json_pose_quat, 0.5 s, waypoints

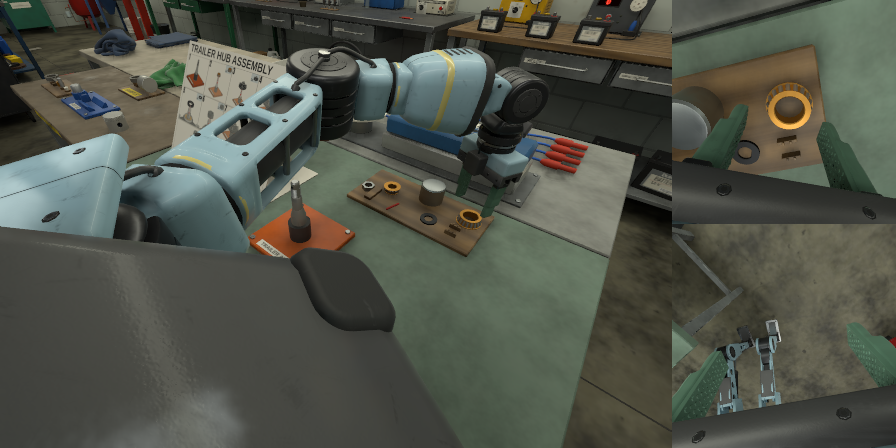R 444 -297 315, 0 0 -100, 0 -100 0, 110. L 615 421 64, 0 0 -100, 0 -100 0, 65. Base. Head 67 42. Camera 165 77 440, 29 69 -67, 92 -39 0
{"right": {"position": [0.444, -0.297, 0.315], "rotation": [0.000, 1.000, 0.000, 0.000], "gripper": 0.110}, "left": {"position": [0.615, 0.421, 0.064], "rotation": [0.001, -1.000, 0.001, 0.002], "gripper": 0.065}, "base": [0.000, 0.000, 0.000], "head": [1.173, 0.731]}

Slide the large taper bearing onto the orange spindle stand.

{"left": {"position": [0.616, 0.415, 0.047], "rotation": [0.002, -1.000, 0.001, 0.001]}}
